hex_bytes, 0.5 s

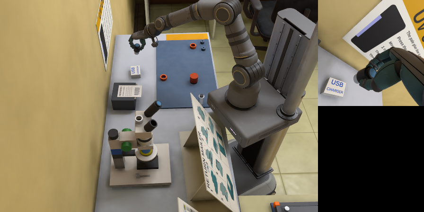R -136 1022 1240, -15 98 14, -95 -18 26, 25, tips 12 20 104, 17 57 105, 4 57 105. Base. Camera 1225, -2 76 64, 100 3 0

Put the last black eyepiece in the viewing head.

D5986754F713802646E08800800800800800800800800800800800800
